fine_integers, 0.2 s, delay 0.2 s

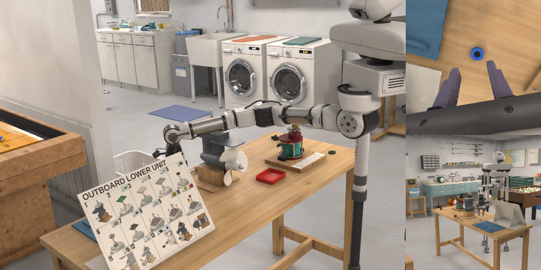R 781 -379 72, -1 0 -100, -49 -87 0, 40. Base. Camera 1051 1240 858, -22 -92 -33, -96 26 -7
78086,-37870,7215,-30385,7962,108,4025,0,0,0

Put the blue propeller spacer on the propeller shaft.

78135,-37717,4263,-30372,7985,-21,4025,-7,-4,-1
